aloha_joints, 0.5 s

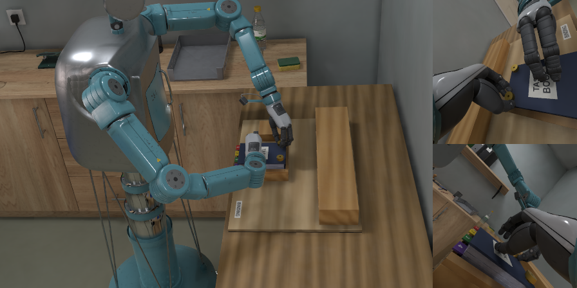R joints 41 30 -62 75 140 -50 -102, 422 -6 941, 0 71 -70, 0 70 71, 19, tips 16 31 125, 24 64 126, 6 65 125. L joints 91 23 -121 87 66 -24 34, 510 40 933, 0 -1 -100, -64 77 -1, 18, tips 15 -27 124, 24 -59 126, 7 -59 126. Torso joints 401. Base. Camera 599 -1634 2138, -15 80 -58, 99 11 -10
[1.592, 0.397, -2.104, 1.522, 1.152, -0.416, 0.587, 0.18, 0.015, -0.027, 0.124, 0.024, -0.059, 0.126, 0.007, -0.059, 0.126, 0.715, 0.523, -1.089, 1.310, 2.447, -0.881, -1.786, 0.20, 0.016, 0.031, 0.125, 0.024, 0.064, 0.126, 0.006, 0.065, 0.125, 0.401, 0.000, 0.000, 0.000]

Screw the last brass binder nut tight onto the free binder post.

[1.424, 0.400, -1.829, 1.279, 1.888, -0.631, -0.675, 0.00, 0.016, -0.046, 0.119, 0.022, -0.049, 0.122, 0.006, -0.050, 0.122, 0.708, 0.514, -1.091, 1.286, 2.443, -0.887, -1.801, 0.43, 0.014, 0.009, 0.126, 0.024, 0.064, 0.126, 0.006, 0.065, 0.125, 0.401, 0.000, 0.000, 0.000]
